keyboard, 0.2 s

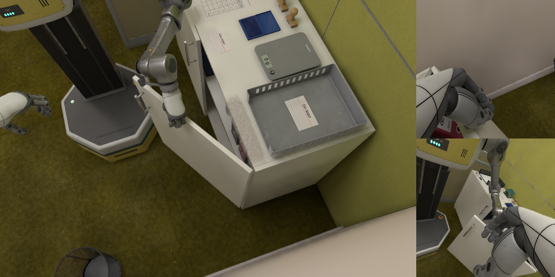R -512 765 369, 0 100 0, 54 0 84, 53, tips 13 17 134, 25 85 135, 6 86 135, -11 86 132. L -180 1097 506, -12 99 -7, -43 1 90, 0, tips 18 -46 133, 25 -55 135, 6 -53 134, -11 -55 131. Camera 1867, -4 93 37, 100 4 0

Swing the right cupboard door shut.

L> d20 w30 i1 e2 l1 ring 0 1 0
